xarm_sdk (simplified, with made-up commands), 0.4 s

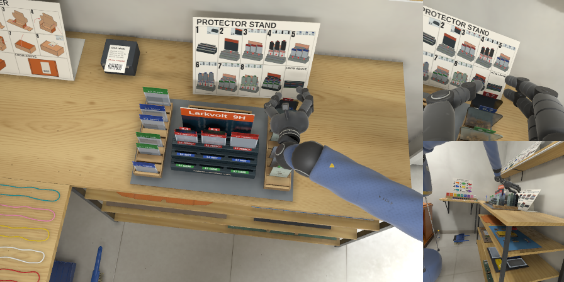R 1010 -369 1063, 88 -22 -41, -12 -96 25, 44, tips 0 -34 176, 15 33 178, -15 33 178. Base. Camera 447 -66 2200, 36 -3 -93, -10 -100 0
arm.set_servo_cartesian([1010.0, -369.1, 1063.0, 148.4, -61.0, 21.0])
arm.set_gripper_position(246)
arm.move_thumb(0.0, -34.1, 176.5)
arm.move_index(15.2, 32.7, 177.9)
arm.move_middle(-15.2, 32.5, 178.2)
base.move(0.0, 0.0, 0.0)

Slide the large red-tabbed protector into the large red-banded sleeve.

arm.set_servo_cartesian([1010.5, -367.5, 1045.0, 148.2, -61.7, 21.2])
arm.set_gripper_position(206)
arm.move_thumb(0.0, -30.0, 176.4)
arm.move_index(15.2, 29.2, 177.9)
arm.move_middle(-15.2, 29.5, 178.2)
base.move(0.1, 0.0, 0.0)
